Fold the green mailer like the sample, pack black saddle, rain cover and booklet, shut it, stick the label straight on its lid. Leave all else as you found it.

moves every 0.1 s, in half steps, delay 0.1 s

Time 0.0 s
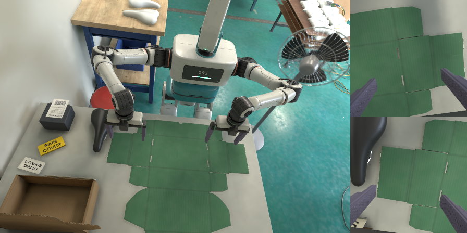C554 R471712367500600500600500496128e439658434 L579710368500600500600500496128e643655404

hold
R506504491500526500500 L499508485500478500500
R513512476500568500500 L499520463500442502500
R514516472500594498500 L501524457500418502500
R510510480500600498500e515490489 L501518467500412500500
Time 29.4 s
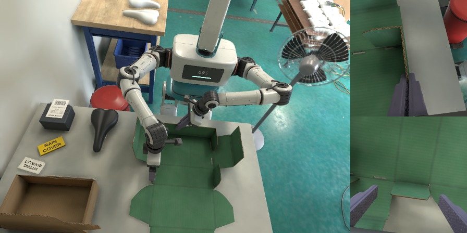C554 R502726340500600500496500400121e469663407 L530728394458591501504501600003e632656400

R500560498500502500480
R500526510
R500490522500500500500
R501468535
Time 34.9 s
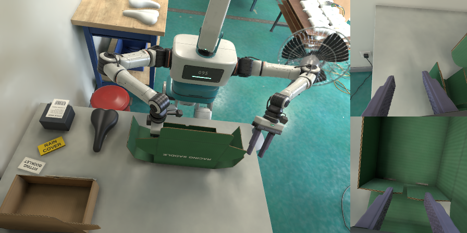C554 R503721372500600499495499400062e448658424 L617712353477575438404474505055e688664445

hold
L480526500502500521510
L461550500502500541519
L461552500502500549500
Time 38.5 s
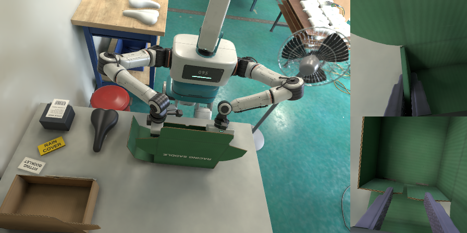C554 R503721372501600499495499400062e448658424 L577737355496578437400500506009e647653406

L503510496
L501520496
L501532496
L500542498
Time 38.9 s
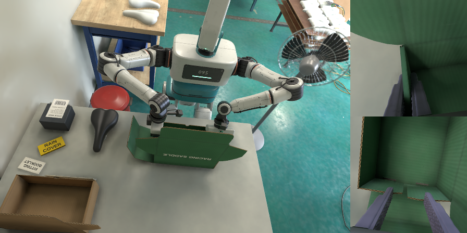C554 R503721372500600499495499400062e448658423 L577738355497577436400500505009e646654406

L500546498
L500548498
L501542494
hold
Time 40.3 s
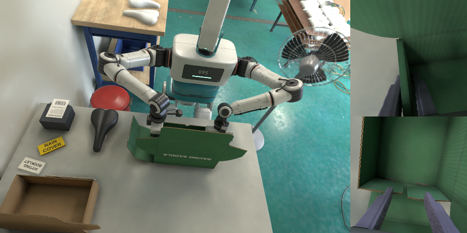C554 R503721372501600499495499400062e448658423 L576741357495582443400498506030e647655405

L521516486483498474507e452492486
L526512485482498468500
L525514487484498468500
L519520488486498477500
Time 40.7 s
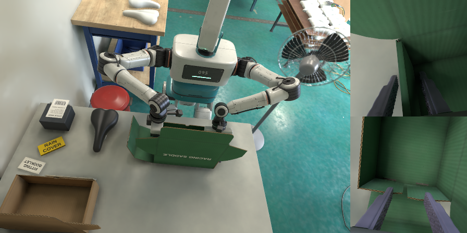C554 R503721372501600499495499400062e448658424 L579740356508580441402516507043e639652404

L513528488486498487500
L508530489
L508530489
L508528489487496495500
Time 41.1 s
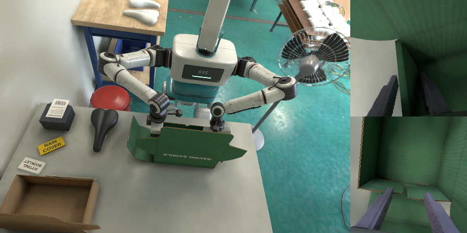C554 R503721372501600499495499400062e448658423 L580740356513579441403522508043e637652404

hold
hold
R491472502500512498500 L498520487486496509494
R481436502499528496496e489472526 L490514488487496522487
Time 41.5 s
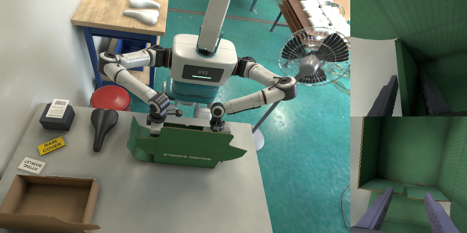C554 R503719373501600499492499400062e447657424 L580741356510580441402518508043e639652404

R468432496492556488500e470476545 L486506487486496528500
R452454494488578481493e451496559 L486502489487496526476
R444470495486588479500e444510566 L491504492491498516500
R444476497486590479500e450512565 L497506493491500506490
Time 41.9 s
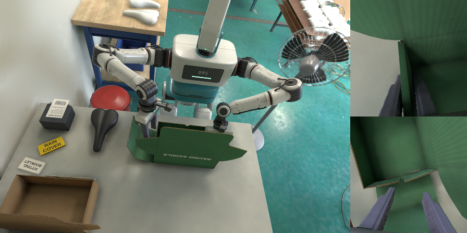C554 R493707372510599487442495419055e438656437 L577740356497580440400500506019e646655406

R442476494486590479500
R438476494486590479495
R430480492484588476500
R419486488480582476500
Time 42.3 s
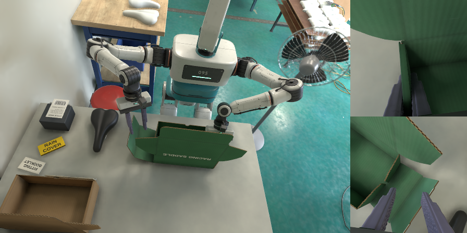C554 R479702371512594468403503475050e429661451 L577740355496579439400500505010e647655406

R401498476473562472500
R393516466467538473504
R418550461468520479500
R455570460472510486500
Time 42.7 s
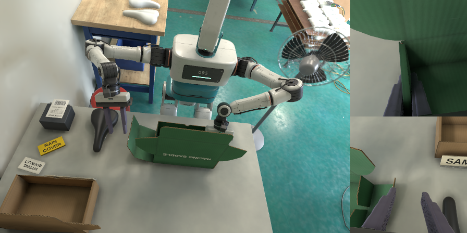C554 R458706365515581443402522505050e421677468 L576740355497579439400500505010e647655405

R486560471481504492500
R499536485491500496500
R504516493
R503506496
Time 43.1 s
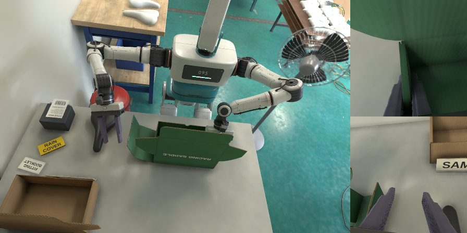C554 R457714361517575436404526505054e421682473 L577740355496579439400500505010e647654406

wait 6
R500502498
hold
hold
R500502498
hold
R504506499501500496511
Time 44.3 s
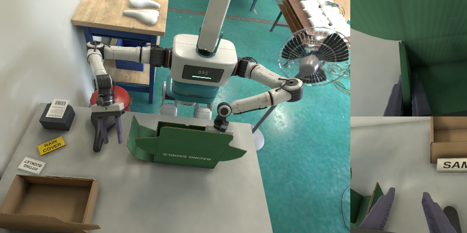C554 R457715361517575436404526505054e421682472 L577740355496579439400500505010e647654406

R526524503498502479500
R549542508498502459520
R558544506499500447500
R555538499497500444523
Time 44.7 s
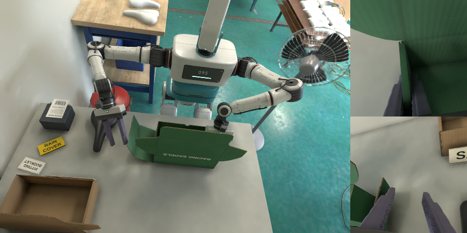C554 R466722362536567435414551505073e420685477 L577740355496579439400500505010e647655406

R558532497496500450500
R566526497497500456500
R570522496499500463500
R568516496499500473500
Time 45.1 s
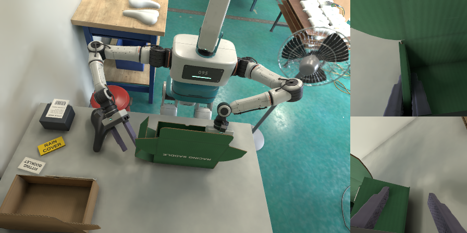C554 R480728361556550433436577504077e420686477 L577740355496579439400500505010e647654405

R558494497501498496500
R551470498502498519492
R552462496502500529500
R556466495502500531500
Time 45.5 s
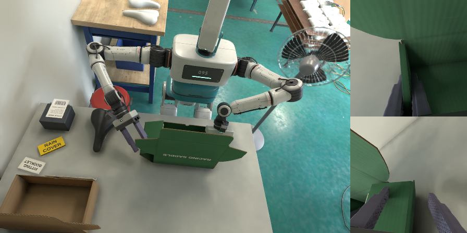C554 R492723361552554434431572504077e421683471 L576740355496579439400500505010e647654405

R560478494503500537500e513446427
R562488494503500546500
R556502495502502551500
R548520495503502556489
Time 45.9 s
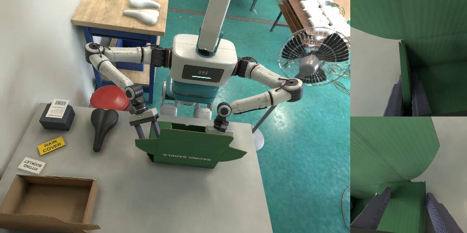C554 R505720360531570435411545505070e426669451 L576740355497579439400500505010e646654405

R527538495503500554500
R509554498504500550493e566454416
R498566500504500542500e555474432
R498570500502498529484e548494444
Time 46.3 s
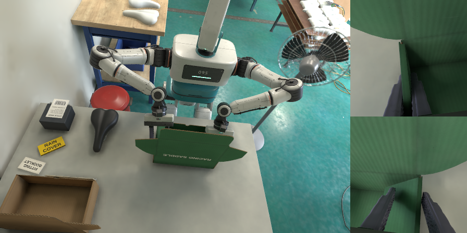C554 R508730359502577436400507506052e440659431 L577739355497579439400500505010e646655406

R490550500503500517500e520504471
R493528503504498503490e503508495 L497510495494500501500
R487514502502500498490e488508510
R485508501502500498490
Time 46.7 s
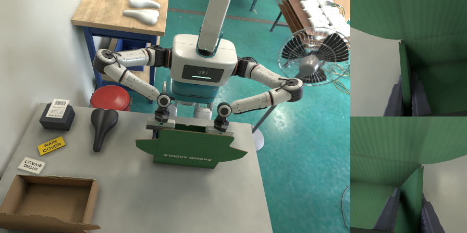C554 R506736359496577437400500506029e442659429 L577739355497579439400500505010e647655406

R482508500502500498490
R480508500502500500490
R482508500502502502490
R486508499502502502490
